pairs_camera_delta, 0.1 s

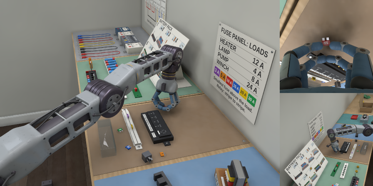R 109 73 1158, -9 93 36, 88 24 -41, 13, tips 18 -14 130, 18 15 131, -18 6 130, -18 -7 130. Base. Camera 681, -1 -85 -52

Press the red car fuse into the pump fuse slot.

position x=+0 y=+0 z=+0 rotation rx=+0.1 ry=+0.0 rz=+0.0 grip=-13 thumb thumb_x=+0 thumb_y=+2 thumb_z=-1 index index_x=+0 index_y=-3 index_z=-1 middle middle_x=+0 middle_y=-2 middle_z=-1 ring ring_x=+0 ring_y=+2 ring_z=-1 | base forward=+0 left=+0 turn_left=+0.0
